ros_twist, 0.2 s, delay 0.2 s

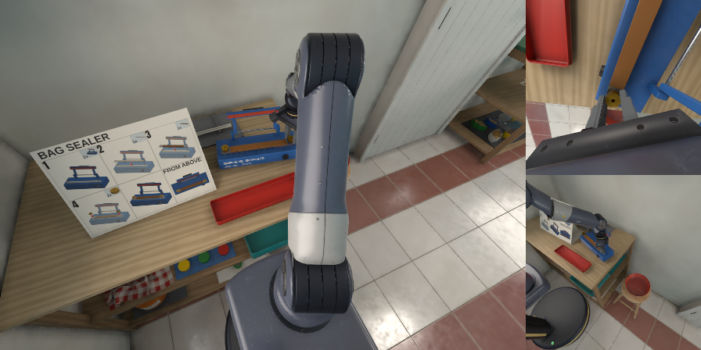R 547 -205 96, 1 0 -100, 90 43 0, 25. Base. Head -22 54. Camera 10 125 724, 54 -22 -81, -37 -93 0

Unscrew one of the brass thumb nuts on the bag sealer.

twist: {linear: {x: 0.000, y: 0.000, z: 0.000}, angular: {x: -0.04, y: 0.01, z: 2.05}}
gripper: {position: 0.000}
cmd_vel: {linear: {x: 0.000, y: 0.000}, angular: {z: 0.00}}
head: {pan: 0.00, tilt: 0.00}
